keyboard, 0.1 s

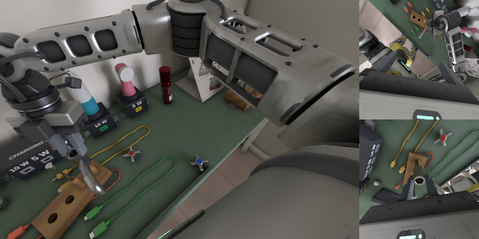R -252 313 166, 1 98 -21, 100 0 5, 30. L -172 -62 77, 0 100 0, 28 0 96, 110. Base. Head -30 50. Camera 466, 0 77 64, 100 0 0

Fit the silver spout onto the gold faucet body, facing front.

R> d14 r10 w10 x29
